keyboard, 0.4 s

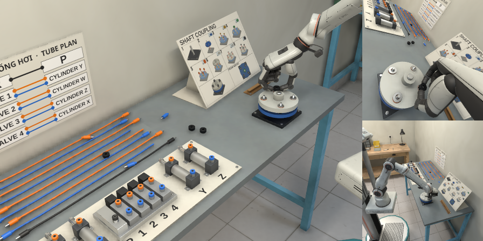R 342 805 1382, 0 100 0, -100 0 7, 10, tips 26 43 155, 26 85 156, 9 63 99, -14 59 88, -31 59 79. Base. Camera 880, -2 56 83, 100 4 0

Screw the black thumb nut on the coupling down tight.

> z4 thumb -13 -1 0 index 11 0 0
